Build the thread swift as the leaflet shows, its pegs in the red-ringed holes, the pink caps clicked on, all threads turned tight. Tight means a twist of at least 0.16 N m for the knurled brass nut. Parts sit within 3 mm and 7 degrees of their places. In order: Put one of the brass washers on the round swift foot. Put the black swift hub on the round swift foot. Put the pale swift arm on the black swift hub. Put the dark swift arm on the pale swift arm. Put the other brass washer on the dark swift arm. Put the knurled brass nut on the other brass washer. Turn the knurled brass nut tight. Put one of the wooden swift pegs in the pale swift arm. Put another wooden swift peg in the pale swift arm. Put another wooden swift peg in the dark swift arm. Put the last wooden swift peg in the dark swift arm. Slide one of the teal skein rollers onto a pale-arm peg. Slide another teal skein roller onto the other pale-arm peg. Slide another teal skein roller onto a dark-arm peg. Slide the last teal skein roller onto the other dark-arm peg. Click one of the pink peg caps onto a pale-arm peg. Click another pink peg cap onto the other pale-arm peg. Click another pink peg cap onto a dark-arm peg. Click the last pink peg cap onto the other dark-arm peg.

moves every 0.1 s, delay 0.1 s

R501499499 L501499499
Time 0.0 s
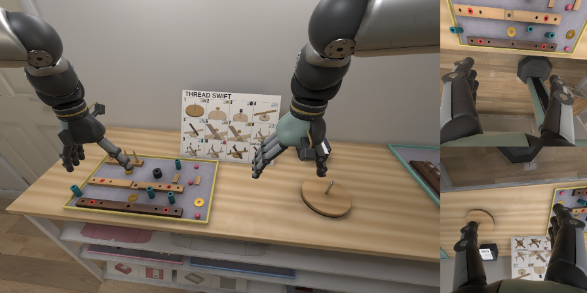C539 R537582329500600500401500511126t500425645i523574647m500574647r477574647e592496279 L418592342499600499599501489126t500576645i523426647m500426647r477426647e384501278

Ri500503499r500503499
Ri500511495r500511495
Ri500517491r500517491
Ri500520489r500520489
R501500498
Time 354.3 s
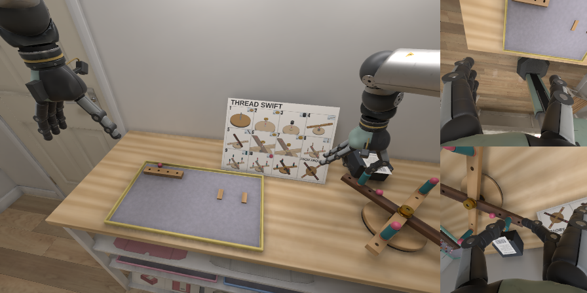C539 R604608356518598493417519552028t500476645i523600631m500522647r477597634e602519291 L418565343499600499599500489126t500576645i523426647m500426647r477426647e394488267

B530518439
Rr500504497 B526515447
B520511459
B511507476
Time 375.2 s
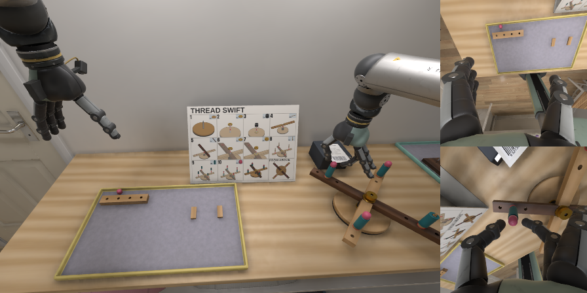C539 R595614370500600500581500441028t500476645i523600632m500522646r477598633e600527296 L418565342499600499599500489126t500576645i523426647m500426647r477426647e394488270

hold
R500499498
hold
Rt500501500i500503497m500499500
R500500499t500504500m500495500
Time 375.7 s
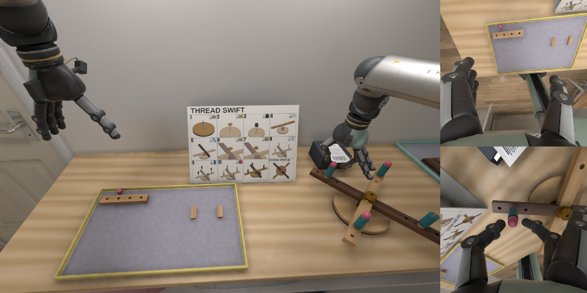C539 R595615370500600500581500441028t500476645i523600632m500522646r477598633e601527296 L418565342499600499599500489126t500576645i523426647m500426647r477426647e394488270

R500501499
Rt500504500i500503497m500495500
Rt500504500m500495500
Rt500504500m500495500
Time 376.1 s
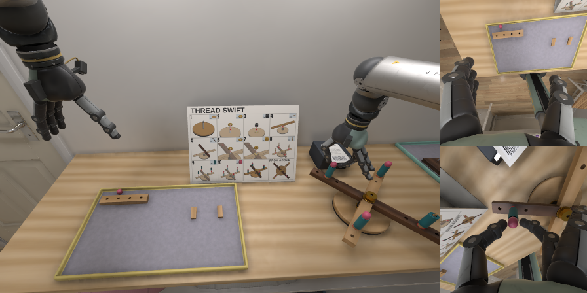C539 R595615370500600500581500441020t500480645i523599632m500517647r477598633e600528296 L418565342499600499599500489126t500576645i523426647m500426647r477426647e394488270

Rt500504500m500495500
Rt500504500m500495500
Rt500502499i500503497m500496498
Rt500505498i500501499m500490496r500502499
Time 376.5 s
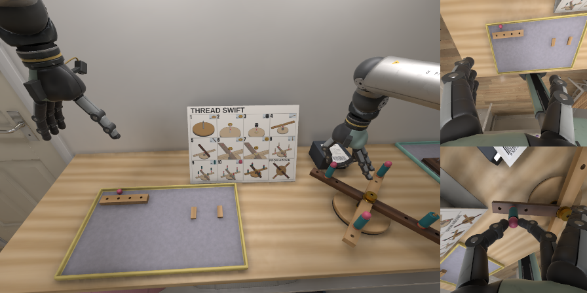C539 R595615370500600500581500441014t500483645i523599632m500514647r477598633e600528296 L418565342499600499599500489126t500576645i523426647m500426647r477426647e394488270

Rt500509496i500497502m500484492r500498502
Rt500510496i500495504m500485493r500495504
R500500498t500513495i500495504m500482492r500493505
R500503499t500517493i500497502m500475488r500494505
